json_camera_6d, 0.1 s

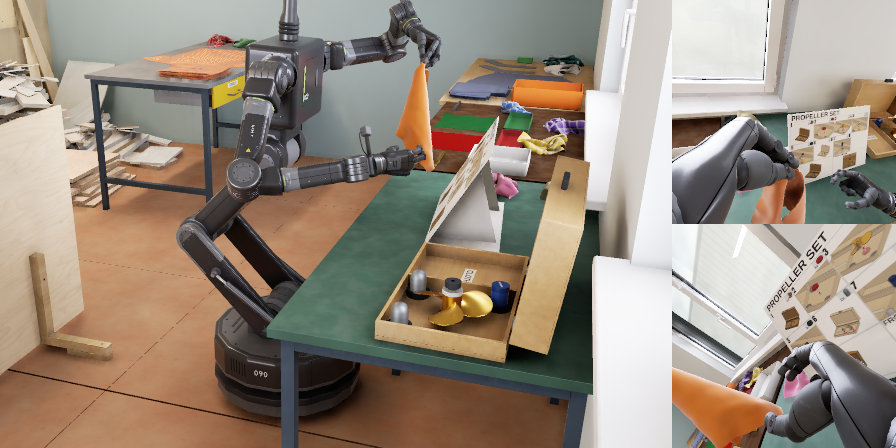R 209 -219 2209, 28 -34 90, 96 12 -26, 50, tips 15 14 124, 23 80 125, 6 79 125, -10 40 66, -22 39 60. L 272 -499 2322, -21 90 -38, -96 -12 25, 0, tips 14 -43 126, 26 -49 125, 4 -52 126, -10 -43 56, -22 -42 51. Base. Camera 1556, 2 -93 -36
{"right": {"position": [0.209, -0.219, 2.209], "rotation": [0.019, -0.934, -0.358, 0.959, 0.118, -0.257], "gripper": 0.050, "thumb": [0.015, 0.014, 0.124], "index": [0.023, 0.080, 0.125], "middle": [0.006, 0.079, 0.125], "ring": [-0.010, 0.040, 0.066], "little": [-0.022, 0.039, 0.060]}, "left": {"position": [0.272, -0.499, 2.322], "rotation": [-0.183, -0.421, -0.888, -0.960, -0.117, 0.253], "gripper": 0.000, "thumb": [0.014, -0.043, 0.126], "index": [0.026, -0.049, 0.125], "middle": [0.004, -0.052, 0.126], "ring": [-0.010, -0.043, 0.056], "little": [-0.022, -0.042, 0.051]}, "base": [0.000, 0.000, 0.000]}

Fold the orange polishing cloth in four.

{"right": {"position": [0.209, -0.219, 2.210], "rotation": [0.019, -0.934, -0.358, 0.959, 0.118, -0.257], "gripper": 0.050, "thumb": [0.016, 0.014, 0.124], "index": [0.023, 0.080, 0.125], "middle": [0.006, 0.079, 0.125], "ring": [-0.009, 0.040, 0.066], "little": [-0.021, 0.039, 0.060]}, "left": {"position": [0.273, -0.499, 2.323], "rotation": [-0.183, -0.421, -0.888, -0.960, -0.117, 0.253], "gripper": 0.000, "thumb": [0.017, -0.069, 0.115], "index": [0.021, -0.038, 0.121], "middle": [0.005, -0.041, 0.120], "ring": [-0.011, -0.043, 0.056], "little": [-0.021, -0.041, 0.051]}, "base": [0.000, -0.002, 0.000]}
